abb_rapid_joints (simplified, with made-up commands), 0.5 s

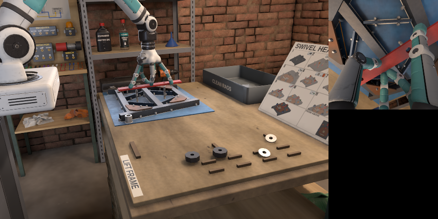R joints -27 32 102 0 47 -63, 543 244 99, 0 0 -100, 0 100 0, 20, tips 0 -19 142, 95 -31 143, 7 16 142, -8 16 141, -89 -29 145. Torso joints 694. Base. Camera 256 -935 394, 27 91 -33, 95 -30 -4
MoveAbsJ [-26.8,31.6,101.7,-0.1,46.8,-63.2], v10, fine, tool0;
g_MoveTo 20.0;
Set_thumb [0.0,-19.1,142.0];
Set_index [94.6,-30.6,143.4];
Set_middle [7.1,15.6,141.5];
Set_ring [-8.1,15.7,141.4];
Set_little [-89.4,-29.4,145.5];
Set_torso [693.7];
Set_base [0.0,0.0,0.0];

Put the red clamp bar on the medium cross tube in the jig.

MoveAbsJ [-27.5,33.0,100.1,-1.9,48.5,-61.8], v20, fine, tool0;
g_MoveTo 5.3;
Set_thumb [0.0,-1.8,130.8];
Set_index [99.8,-32.5,139.4];
Set_middle [1.9,3.5,133.4];
Set_ring [-2.8,3.6,133.4];
Set_little [-89.4,-29.3,145.6];
Set_base [0.0,0.1,0.0];
